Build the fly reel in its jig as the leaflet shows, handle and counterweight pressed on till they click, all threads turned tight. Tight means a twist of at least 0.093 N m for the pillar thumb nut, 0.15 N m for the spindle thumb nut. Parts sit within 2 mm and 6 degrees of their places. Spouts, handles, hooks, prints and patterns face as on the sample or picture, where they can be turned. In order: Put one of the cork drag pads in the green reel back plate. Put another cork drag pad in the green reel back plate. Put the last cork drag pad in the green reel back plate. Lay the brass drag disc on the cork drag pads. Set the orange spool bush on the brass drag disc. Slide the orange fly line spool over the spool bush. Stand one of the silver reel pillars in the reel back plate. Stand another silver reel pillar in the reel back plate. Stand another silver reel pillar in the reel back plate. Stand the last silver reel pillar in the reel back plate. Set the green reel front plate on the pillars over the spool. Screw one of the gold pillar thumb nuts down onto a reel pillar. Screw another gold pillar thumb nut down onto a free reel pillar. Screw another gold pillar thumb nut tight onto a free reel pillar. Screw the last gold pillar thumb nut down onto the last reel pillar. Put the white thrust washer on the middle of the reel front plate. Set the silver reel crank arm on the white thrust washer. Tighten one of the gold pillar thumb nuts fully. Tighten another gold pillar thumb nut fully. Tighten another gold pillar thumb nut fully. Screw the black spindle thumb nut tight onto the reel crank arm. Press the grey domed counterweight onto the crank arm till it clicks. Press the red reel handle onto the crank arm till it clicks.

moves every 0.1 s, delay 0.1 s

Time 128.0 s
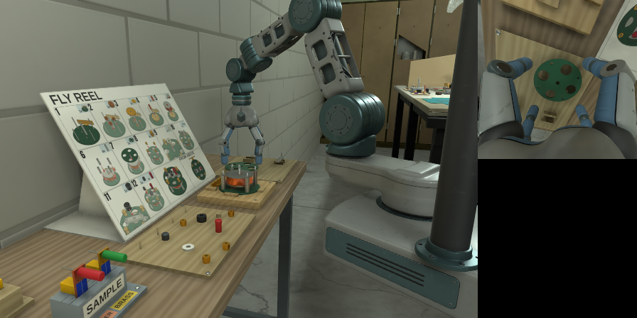C515 R502570522500600500431501572123t500429658i571500657m500571657r429500657e544471476

R500518500
R500511500
R500505500
hold
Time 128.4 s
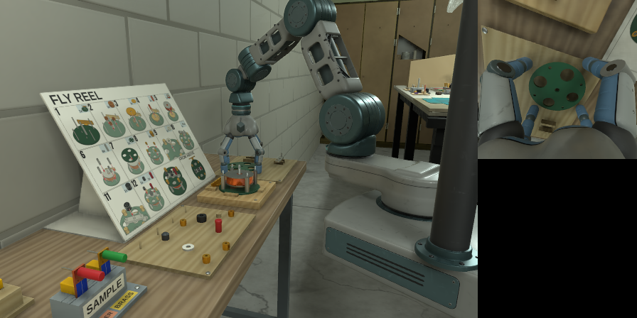C515 R502576522500600500431501572123t500429658i571500657m500571657r429500657e543472477

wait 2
Rt500511500i488500500m500488500r512500500
hold
Rt500511500i488500500m500488500r512500500
Rt500501500i497500500m500497500r503500500
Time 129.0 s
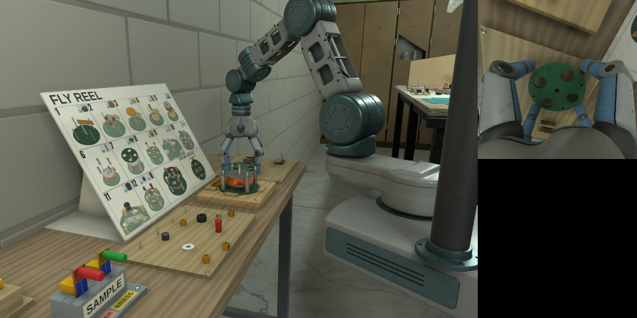C515 R502576522500600500431500572105t500438658i562500658m500562658r437500658e543472477

Rt500508499i487500499m500486499r514500499
Rt500517498i474500497m500473497r527500497
Rt500522497i467500494m500466494r534500494
hold
R500496500t500520497
R500491500
R500482496
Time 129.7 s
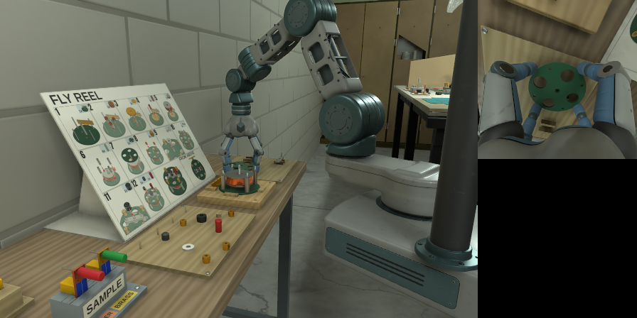C515 R502574522500600500431500572101t500440657i560500657m500560658r439500658e543471477

R500470490500499500500
R500465478500497500500
R499467465500496500500
R499476454500495500500
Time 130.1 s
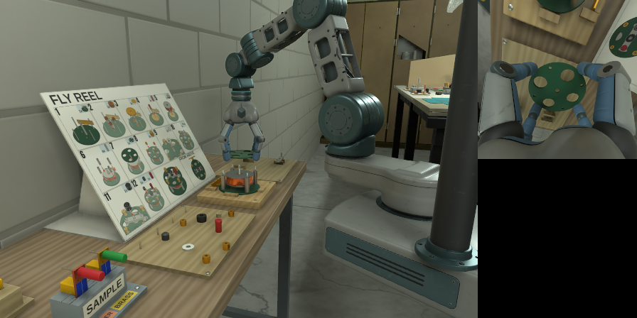C515 R502561514500600500429500570101t500440657i560500657m500560658r439500658e549467467

R498484449500494500500
R498492447500494500500
R498497446499494499500
R499499447499494499500
